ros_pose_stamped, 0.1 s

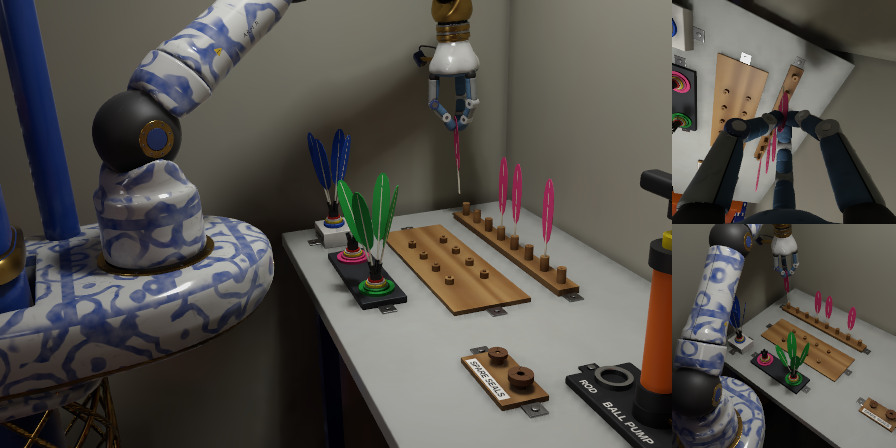R 646 162 203, 3 -3 -100, 96 -26 4, 1, tips 0 -9 147, 7 5 147, -7 5 147. Base. Camera -19 -911 475, 34 88 -35, 92 -38 -6
pose: {position: {x: 0.6459, y: 0.1624, z: 0.2030}, orientation: {x: 0.794, y: 0.607, z: 0.005, w: 0.022}}
gripper: {position: 0.0011}
thumb: {thumb_x: 0.0000, thumb_y: -0.0090, thumb_z: 0.1470}
index: {index_x: 0.0069, index_y: 0.0048, index_z: 0.1469}
middle: {middle_x: -0.0068, middle_y: 0.0046, middle_z: 0.1465}
base: {forward: 0.0000, left: 0.0000, turn_left: 0.000}

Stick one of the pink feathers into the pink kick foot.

pose: {position: {x: 0.6080, y: 0.1494, z: 0.2058}, orientation: {x: 0.839, y: 0.542, z: 0.011, w: 0.046}}
gripper: {position: 0.0000}
thumb: {thumb_x: 0.0000, thumb_y: -0.0055, thumb_z: 0.1454}
index: {index_x: 0.0039, index_y: 0.0008, index_z: 0.1449}
middle: {middle_x: -0.0036, middle_y: 0.0018, middle_z: 0.1444}
base: {forward: -0.0001, left: 0.0000, turn_left: 0.000}
